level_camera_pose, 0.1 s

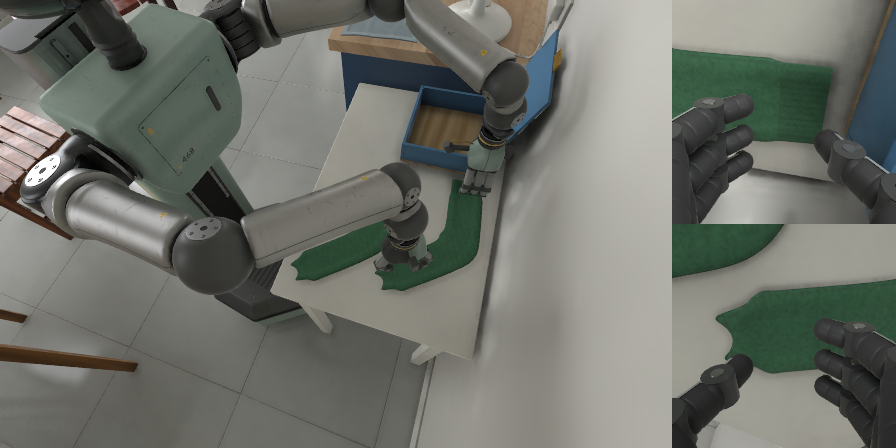R 80 761 271, 5 100 1, 94 -5 33, 42, tips 0 -31 145, 23 29 146, 0 29 146, -23 29 146. L 279 763 487, -2 100 -5, 24 6 97, 42, tips 0 31 145, 23 -29 147, 0 -29 147, -23 -29 147. Base. Camera 829, -9 89 44, 100 10 0
R520690318505600501594495533042t500500500i500500500m500500500r500500500 L570691372498600495524506597042t500500500i500500500m500500500r500500500 B500500500

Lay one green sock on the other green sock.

R520694317505600501594495533043 L570695371498600495524506597042
